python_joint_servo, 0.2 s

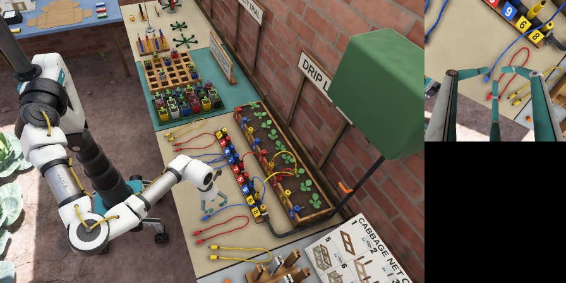R joints 53 66 -70 110 65 -72 120, 555 -369 107, 18 3 -98, 24 -97 1, 33, tips 0 -23 199, 20 11 199, -20 11 199. Torso joints 427. Base. Camera 469 -840 1156, 10 61 -79, 98 -18 -1
arm.servo_j([0.925, 1.151, -1.222, 1.917, 1.131, -1.261, 2.096])
arm.gripper.move(0.033)
arm.move_thumb(0.000, -0.023, 0.199)
arm.move_index(0.020, 0.011, 0.199)
arm.move_middle(-0.020, 0.011, 0.199)
torso.move(0.427)
base.move(0.000, 0.000, 0.000)

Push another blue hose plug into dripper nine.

arm.servo_j([0.961, 1.073, -1.245, 1.799, 1.238, -1.431, 2.059])
arm.gripper.move(0.034)
